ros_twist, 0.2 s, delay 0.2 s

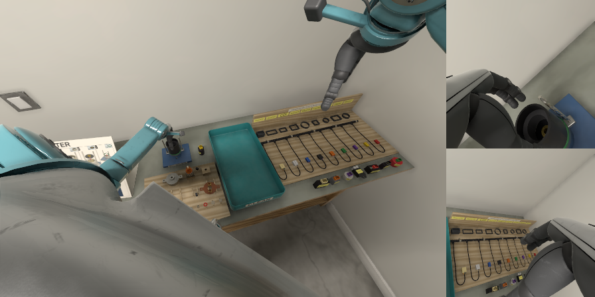R 459 22 577, 0 0 -100, 100 0 0, 96, tips 15 -12 123, 21 106 124, 4 106 125. L 391 553 132, 1 0 -100, -66 -75 0, 72, tips 15 -3 125, 24 -89 126, 7 -89 126. Base. Camera 76 41 782, 51 33 -79, 55 -84 0

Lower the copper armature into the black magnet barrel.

right_twist: {linear: {x: 0.000, y: 0.000, z: 0.000}, angular: {x: 0.00, y: 0.00, z: 0.00}}
right_gripper: {position: 0.096}
right_thumb: {thumb_x: 0.000, thumb_y: 0.000, thumb_z: 0.000}
right_index: {index_x: 0.000, index_y: 0.000, index_z: 0.000}
right_middle: {middle_x: 0.000, middle_y: 0.000, middle_z: 0.000}
left_twist: {linear: {x: 0.000, y: 0.003, z: 0.049}, angular: {x: 0.00, y: 0.00, z: 0.00}}
left_gripper: {position: 0.072}
left_thumb: {thumb_x: 0.000, thumb_y: 0.000, thumb_z: 0.000}
left_index: {index_x: 0.000, index_y: 0.000, index_z: 0.000}
left_middle: {middle_x: 0.000, middle_y: 0.000, middle_z: 0.000}
cmd_vel: {linear: {x: 0.000, y: 0.000}, angular: {z: 0.00}}
